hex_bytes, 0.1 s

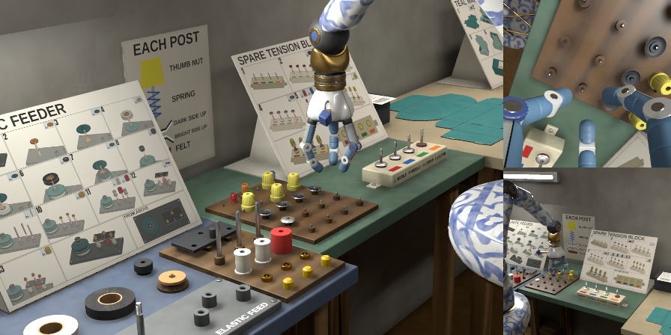R 136 490 1440, 1 100 0, -75 1 66, 36, tips 0 -26 147, 23 13 147, -22 13 147. Base. Camera 582, -1 32 95, 100 4 0

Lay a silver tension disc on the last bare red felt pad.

9317FE81A800800800BEA800800800800800800800800800800800800
